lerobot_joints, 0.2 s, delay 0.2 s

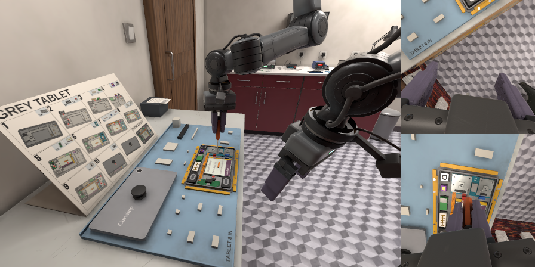R joints -17 -4 -40 95 68 -75 49, 242 -59 114, 0 0 -100, -98 -20 0, 16. L joints -57 20 -3 122 -24 -46 -12, 109 214 138, 18 -21 -96, -77 -64 0, 94. Torso joints 726. Base. Camera 254 511 395, 7 -88 -47, -100 -8 -1
{"right_j1.pos": -17.0, "right_j2.pos": -3.8, "right_j3.pos": -39.6, "right_j4.pos": 95.3, "right_j5.pos": 67.6, "right_j6.pos": -75.4, "right_j7.pos": 49.1, "right_grip.pos": 17, "left_j1.pos": -57.2, "left_j2.pos": 19.5, "left_j3.pos": -3.1, "left_j4.pos": 122.0, "left_j5.pos": -23.6, "left_j6.pos": -46.3, "left_j7.pos": -11.6, "left_grip.pos": 99, "t1.pos": 726.4, "forward.pos": 0.0, "left.pos": 0.0, "turn_left.pos": 0.0}

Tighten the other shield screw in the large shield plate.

{"right_j1.pos": -14.2, "right_j2.pos": 4.2, "right_j3.pos": -46.3, "right_j4.pos": 98.2, "right_j5.pos": 57.7, "right_j6.pos": -81.2, "right_j7.pos": 33.3, "right_grip.pos": 15, "left_j1.pos": -57.2, "left_j2.pos": 19.5, "left_j3.pos": -3.1, "left_j4.pos": 122.0, "left_j5.pos": -23.7, "left_j6.pos": -46.3, "left_j7.pos": -11.6, "left_grip.pos": 99, "t1.pos": 726.5, "forward.pos": 0.1, "left.pos": 0.0, "turn_left.pos": 0.0}
